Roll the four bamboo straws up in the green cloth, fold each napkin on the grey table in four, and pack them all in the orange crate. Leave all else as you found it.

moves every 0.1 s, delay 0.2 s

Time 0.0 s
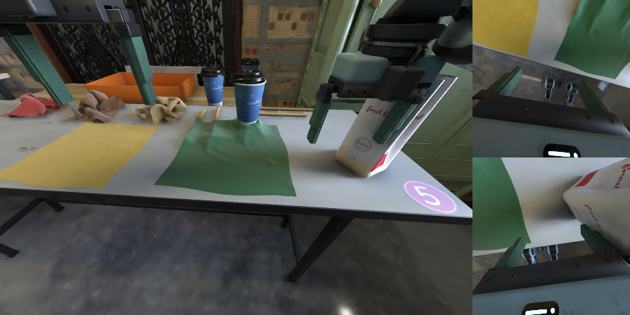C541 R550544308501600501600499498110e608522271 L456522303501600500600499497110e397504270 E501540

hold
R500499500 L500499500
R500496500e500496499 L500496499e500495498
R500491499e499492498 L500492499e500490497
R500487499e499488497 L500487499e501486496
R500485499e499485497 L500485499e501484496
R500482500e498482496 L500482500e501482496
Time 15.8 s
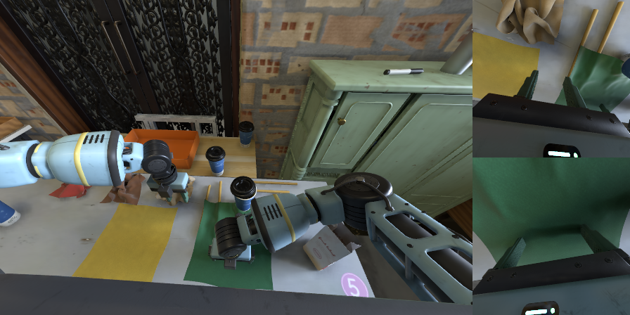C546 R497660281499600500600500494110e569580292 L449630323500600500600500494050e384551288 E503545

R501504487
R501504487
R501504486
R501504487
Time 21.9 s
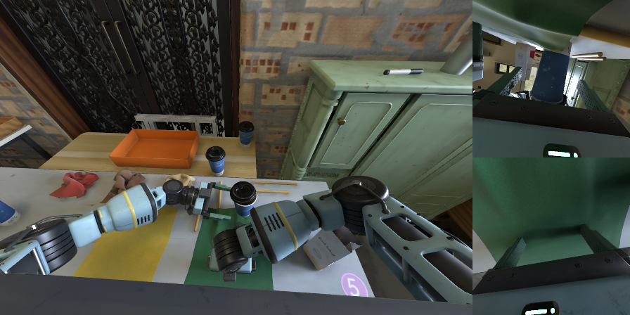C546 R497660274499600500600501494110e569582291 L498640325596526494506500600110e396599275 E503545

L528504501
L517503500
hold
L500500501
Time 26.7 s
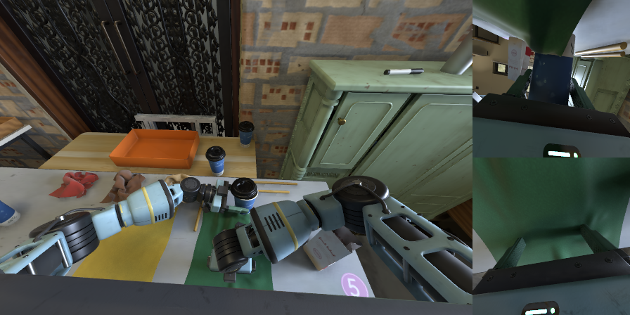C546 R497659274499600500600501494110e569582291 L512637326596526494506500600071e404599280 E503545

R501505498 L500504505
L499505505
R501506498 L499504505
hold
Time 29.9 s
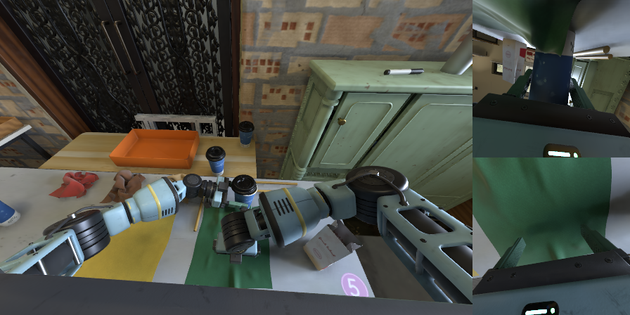C546 R501654285498600507600503493110e574576293 L512640332596526494506500600070e409600282 E503545

R515499525517502506500e521498496 L500495500
R516499525517502505500 L499495500
R515499524516502505500 L499495499
R515498524516502506500 L500495500
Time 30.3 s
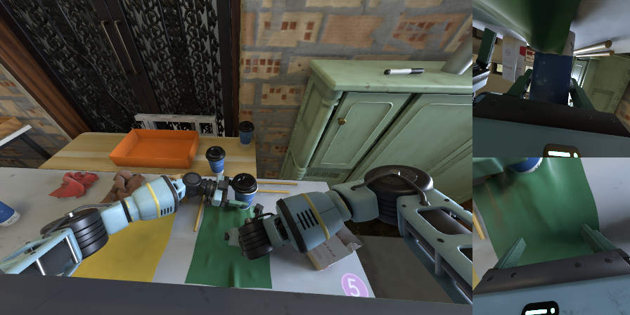C546 R508653296490594532599513492110e584574292 L512638332596526494506500600070e408599282 E503545

R516498524517502506500 L500495500
R515498522516502505500e517505491 L500496500
R509499513510501503500
L500498499
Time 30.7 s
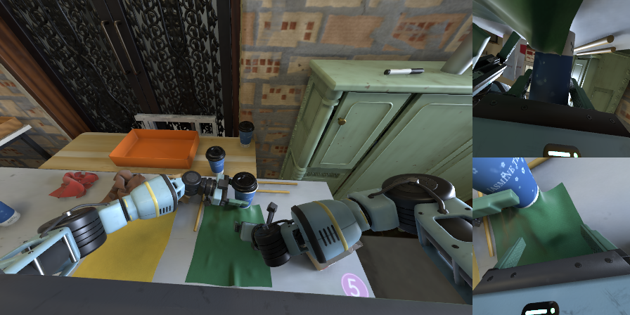C546 R515652306484583554597524493110e593576288 L512636332596526494506500600070e407599282 E503545

hold
R500500500
hold
R499500499498500499488
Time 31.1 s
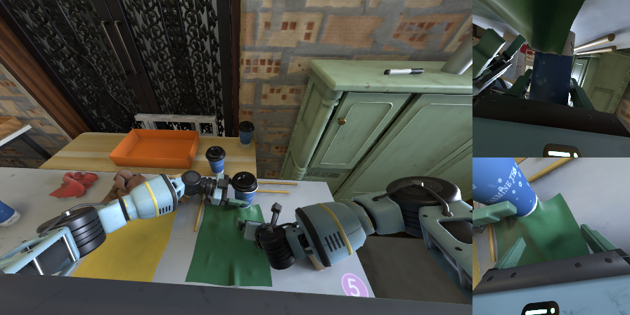C546 R516652308482579559596526494110e595576287 L512635332596526494506500600070e407598282 E503545

R497501495491499497500
R494502492485498495479
R493502491483498495500e487485510
R493502490483498494488e485485510
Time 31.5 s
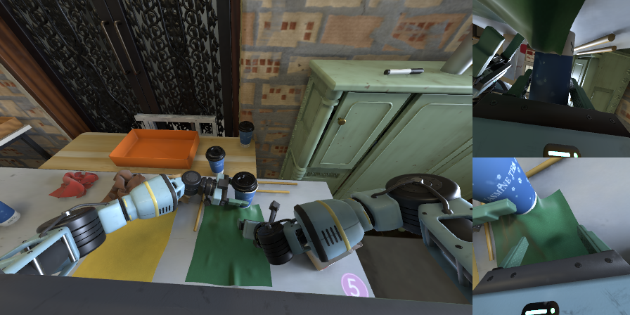C546 R515652307485584551597522493091e594575287 L512635332596526494506500600070e407598282 E503545

R494502490483498494500e485488509
R494501490483498495488e486490508
R494500490483498495500
R494500490484498494488
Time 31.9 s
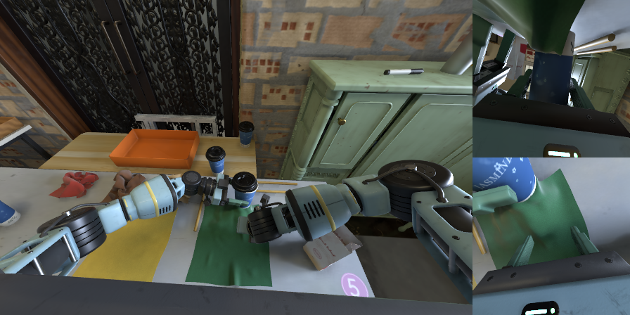C546 R513654303491596528599511492067e588570292 L512636332596526494506500600070e407598282 E503545

R494501490484498494500
R493504490486498496500 L499503499
R492513491492499498500 L500510498e503502499
R493519492497500499500 L500513497
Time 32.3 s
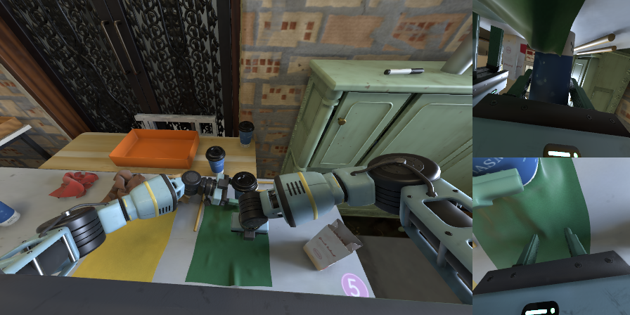C546 R510654299499600505600501493050e582567294 L512635332596526494506500600070e407598282 E503545

R497515496 L500508498
R499509499
R500506500
R501508500
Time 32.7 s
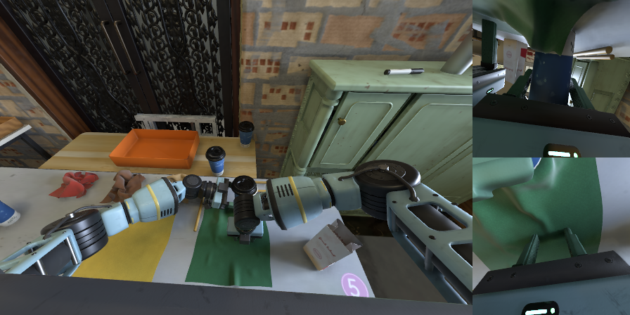C546 R508660297500600500600500494050e578572294 L512640331596526494506500600070e408600282 E503545

hold
hold
hold
L500499501500500500493
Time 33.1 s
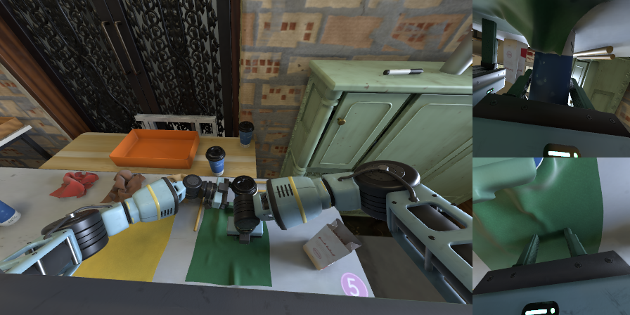C546 R507660297500600500600500494050e577572294 L512640331596526494506500600070e408600282 E503545

hold
hold
hold
hold
